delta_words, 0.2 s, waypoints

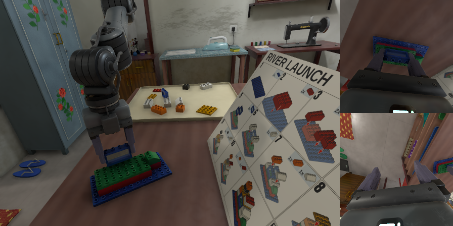R -483 139 383, 0 100 0, 94 0 35, 94. L -155 280 369, 0 100 0, 90 0 43, 62. Base. Camera 351, -4 45 89, 100 9 0

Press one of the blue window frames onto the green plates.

R up 1 L down 6 tipaway 0 close 11 B500500500
